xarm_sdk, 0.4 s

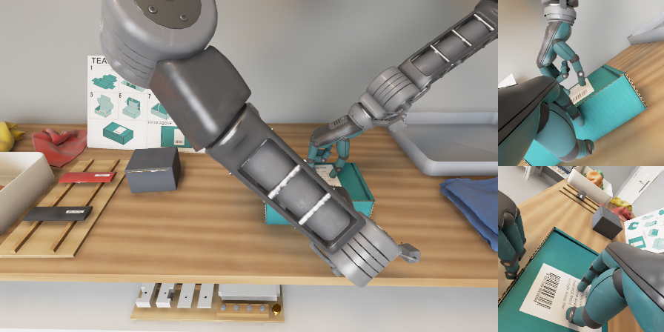R -55 -56 88, 0 4 -100, 52 85 4, 16, tips 17 25 125, 15 68 126, 7 44 74, -10 40 66. L -161 1 49, 41 -20 -89, -80 39 -45, 12, tips 15 -28 124, 15 -66 126, 7 -43 74, -10 -40 66. Base. Camera -486 324 471, 76 -33 -55, -41 -91 -1
right.set_servo_cartesian([-55.2, -55.6, 88.0, 177.8, -1.2, 148.7])
right.set_gripper_position(140)
right.move_thumb(16.9, 24.8, 124.7)
right.move_index(15.1, 67.6, 125.7)
right.move_middle(6.6, 43.7, 74.1)
right.move_ring(-9.9, 40.2, 65.9)
left.set_servo_cartesian([-161.0, 1.3, 49.1, -153.0, 0.1, -115.9])
left.set_gripper_position(107)
left.move_thumb(15.3, -27.8, 124.3)
left.move_index(14.8, -66.4, 125.9)
left.move_middle(6.7, -43.3, 74.3)
left.move_ring(-9.8, -40.1, 65.7)
base.move(0.0, 0.0, 0.0)

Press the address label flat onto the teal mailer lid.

right.set_servo_cartesian([-26.9, -71.7, 80.2, 177.4, -0.3, 148.9])
right.set_gripper_position(191)
right.move_thumb(5.9, 18.8, 124.8)
right.move_index(15.0, 67.7, 125.7)
right.move_middle(6.5, 43.7, 74.2)
left.set_servo_cartesian([-159.6, 0.7, 48.9, -152.9, 0.1, -115.9])
left.set_gripper_position(109)
left.move_thumb(15.2, -28.1, 124.0)
left.move_index(14.7, -66.2, 125.9)
left.move_middle(6.6, -43.8, 73.6)
left.move_ring(-9.9, -40.5, 65.2)
